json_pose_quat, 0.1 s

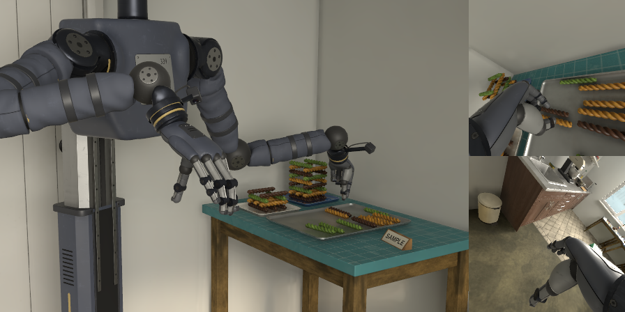R 490 -307 284, 0 0 -100, 100 0 0, 96, tips 15 -12 123, 21 106 124, 4 106 125, -13 107 122, -28 104 102. L 273 724 77, -1 0 -100, 22 -98 0, 10, tips 15 -29 124, 15 -65 126, 6 -43 74, -10 -40 65, -21 -40 59. Base. Camera 1151 -1181 541, -56 81 -16, 82 57 0
{"right": {"position": [0.490, -0.307, 0.284], "rotation": [0.000, -0.707, -0.707, 0.000], "gripper": 0.096, "thumb": [0.015, -0.012, 0.123], "index": [0.021, 0.106, 0.124], "middle": [0.004, 0.106, 0.125], "ring": [-0.013, 0.107, 0.122], "little": [-0.028, 0.104, 0.102]}, "left": {"position": [0.273, 0.724, 0.077], "rotation": [0.000, -0.994, -0.110, 0.007], "gripper": 0.010, "thumb": [0.015, -0.029, 0.124], "index": [0.015, -0.065, 0.126], "middle": [0.006, -0.043, 0.074], "ring": [-0.010, -0.040, 0.065], "little": [-0.021, -0.040, 0.059]}, "base": [0.000, 0.000, 0.000]}

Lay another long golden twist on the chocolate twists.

{"right": {"position": [0.490, -0.307, 0.283]}, "left": {"position": [0.332, 0.741, 0.061], "rotation": [0.003, -1.000, 0.016, 0.003], "gripper": 0.011, "thumb": [0.015, -0.028, 0.124], "index": [0.015, -0.064, 0.126], "middle": [0.006, -0.044, 0.074], "ring": [-0.010, -0.040, 0.066], "little": [-0.021, -0.039, 0.060]}}
